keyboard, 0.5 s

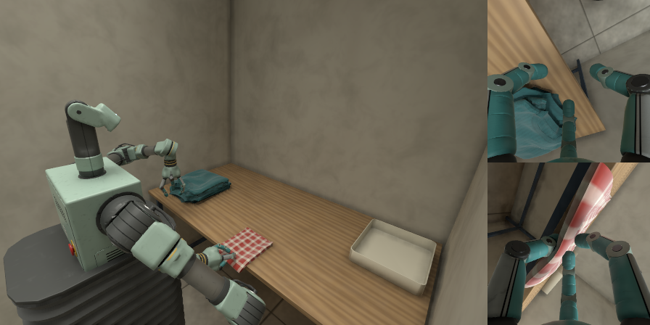R -48 719 772, 63 41 66, 28 -91 30, 18, tips 0 -17 147, 15 9 147, -14 8 146. L -358 571 1057, -1 100 0, -68 0 -73, 60, tips 0 38 147, 33 -19 146, -32 -19 146. Base. Camera 1531, 1 36 93, 100 -2 0

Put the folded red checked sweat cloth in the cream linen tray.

R> a1 f1 x18 thumb 0 9 -5 index -11 -6 -6 middle 11 -6 -6 L> x1
